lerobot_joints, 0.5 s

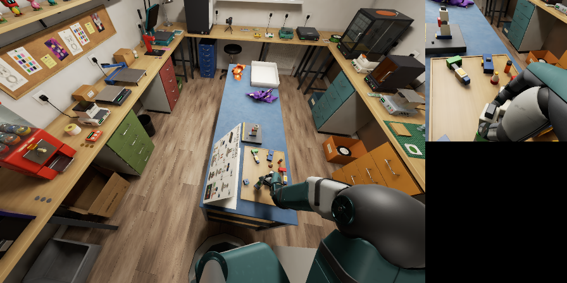R joints -59 41 127 -28 44, 287 451 934, -26 37 -89, 90 43 -9, 12, tips 15 27 124, 15 65 126, 6 44 67. Torso joints 743. Base. Head 77 55. Camera -44 244 1684, 13 56 -82, 98 -22 0
{"j1.pos": -59.4, "j2.pos": 40.5, "j3.pos": 126.9, "j4.pos": -27.7, "j5.pos": 43.7, "grip.pos": 13, "thumb_x.pos": 14.8, "thumb_y.pos": 27.2, "thumb_z.pos": 124.1, "index_x.pos": 15.4, "index_y.pos": 64.5, "index_z.pos": 125.7, "middle_x.pos": 6.5, "middle_y.pos": 43.9, "middle_z.pos": 66.7, "t1.pos": 743.1, "forward.pos": 0.0, "left.pos": 0.0, "turn_left.pos": 0.0, "pan.pos": 77.3, "tilt.pos": 55.0}

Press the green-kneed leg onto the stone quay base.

{"j1.pos": -61.3, "j2.pos": 25.0, "j3.pos": 127.6, "j4.pos": -12.6, "j5.pos": 43.6, "grip.pos": 0, "thumb_x.pos": 15.1, "thumb_y.pos": 32.6, "thumb_z.pos": 123.1, "index_x.pos": 15.7, "index_y.pos": 59.8, "index_z.pos": 124.2, "middle_x.pos": 6.4, "middle_y.pos": 43.9, "middle_z.pos": 67.1, "t1.pos": 743.1, "forward.pos": 0.0, "left.pos": 0.0, "turn_left.pos": 0.0, "pan.pos": 77.3, "tilt.pos": 55.0}
